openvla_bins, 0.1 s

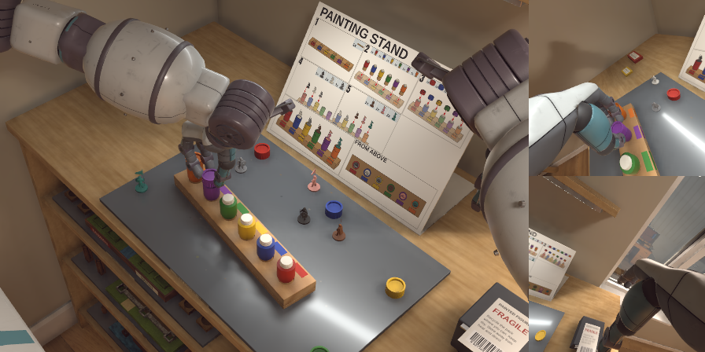R 324 -7 862, 9 65 75, 82 -48 32, 119, tips 21 -14 152, 30 130 154, 6 130 155. L -99 -7 1287, -1 71 70, 68 52 -52, 22, tips 22 -37 153, 35 -79 155, 8 -80 154. Camera 997, 0 -72 -70

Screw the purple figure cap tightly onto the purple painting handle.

128 128 128 128 128 128 255 128 128 128 128 128 128 128 128 128 128 129 129 126 155 155 15 128 128 128 128 128 128 128 128 128
